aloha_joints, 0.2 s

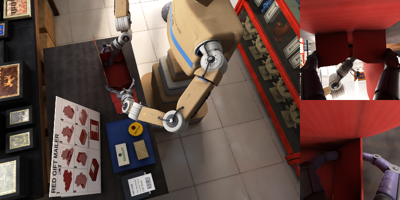R joints 81 12 -110 94 -51 -53 -114, 502 -95 29, 67 7 -74, 10 -99 -1, 46, tips 0 -32 131, 0 30 131. L joints 60 42 -87 84 -25 26 -48, 426 96 48, 9 -88 -47, 100 9 3, 126, tips 0 83 142, 0 -76 145. Torso joints 404. Base. Camera 441 700 1191, -13 -38 -92, -97 23 4
[1.050, 0.738, -1.522, 1.464, -0.440, 0.448, -0.834, 1.00, 0.000, 0.083, 0.142, 0.000, -0.076, 0.145, 1.418, 0.213, -1.919, 1.635, -0.896, -0.924, -1.998, 0.36, 0.000, -0.032, 0.131, 0.000, 0.030, 0.131, 0.404, 0.000, 0.000, 0.000]

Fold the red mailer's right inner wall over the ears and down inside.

[1.052, 0.734, -1.527, 1.456, -0.445, 0.457, -0.841, 1.00, 0.000, 0.063, 0.150, 0.000, -0.051, 0.152, 1.419, 0.220, -1.929, 1.628, -0.874, -0.918, -2.015, 0.36, 0.000, -0.030, 0.132, 0.000, 0.030, 0.131, 0.404, 0.000, 0.000, 0.000]
